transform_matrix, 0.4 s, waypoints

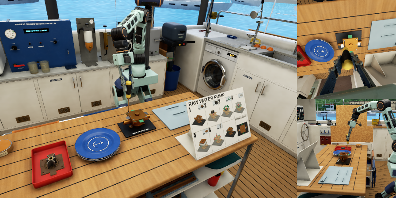R 501 -280 266, 32 4 -95, -15 99 -1, 32. Base. Camera 1389 -648 745, -75 43 -50, 47 88 5
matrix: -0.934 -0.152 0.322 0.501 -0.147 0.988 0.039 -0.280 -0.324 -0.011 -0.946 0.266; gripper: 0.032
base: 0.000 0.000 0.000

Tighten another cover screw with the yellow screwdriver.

matrix: -0.869 0.395 0.298 0.502 0.376 0.919 -0.122 -0.277 -0.322 0.006 -0.947 0.264; gripper: 0.000
